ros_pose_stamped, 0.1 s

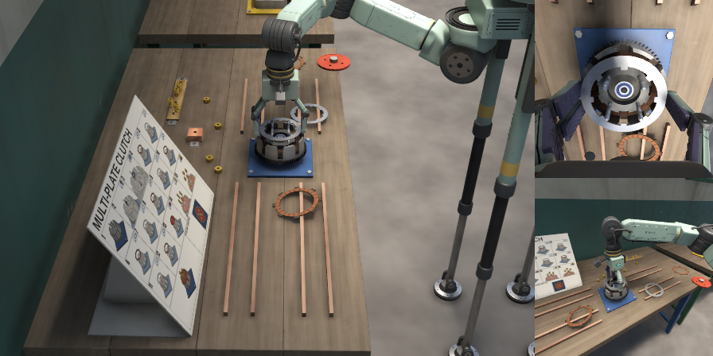R 696 199 92, 0 -1 -100, -100 0 0, 97. Base. Camera 689 1672 1052, 2 -80 -60, -100 -2 -1
pose: {position: {x: 0.6963, y: 0.1989, z: 0.0920}, orientation: {x: 0.709, y: -0.705, z: 0.001, w: 0.002}}
gripper: {position: 0.0972}
base: {forward: 0.0000, left: 0.0000, turn_left: 0.000}

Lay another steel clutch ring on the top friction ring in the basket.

pose: {position: {x: 0.6963, y: 0.1989, z: 0.0830}, orientation: {x: 0.709, y: -0.705, z: 0.001, w: 0.002}}
gripper: {position: 0.0876}
base: {forward: 0.0002, left: 0.0000, turn_left: 0.000}
